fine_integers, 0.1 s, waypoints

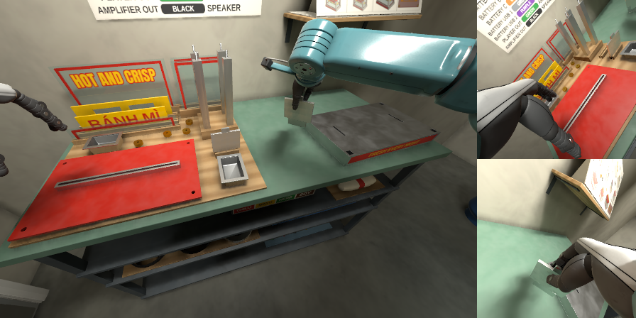R 702 -179 157, 23 1 -97, 79 -58 18, 1, tips 15 36 124, 20 52 125, 3 53 124. L 441 358 213, 0 0 -100, -100 0 0, 96, tips 15 12 123, 21 -106 124, 4 -106 125. Base. Head 0 45. Camera 214 0 402, 71 0 -70, 0 -100 0
70175,-17862,15669,26959,13818,3202,128,1495,3603,12374,1990,5200,12493,347,5263,12445,44125,35834,21275,22202,-22210,-25,9600,1521,1200,12310,2118,-10566,12424,410,-10620,12530,0,0,0,9,7796

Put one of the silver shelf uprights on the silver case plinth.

70531,-24575,15389,28553,10740,4010,0,1634,4823,11932,1967,4239,12100,394,4837,12239,44103,35814,21281,22212,-22213,2,9600,1521,1200,12310,2117,-10566,12424,410,-10620,12530,-1,-1,0,32,7788
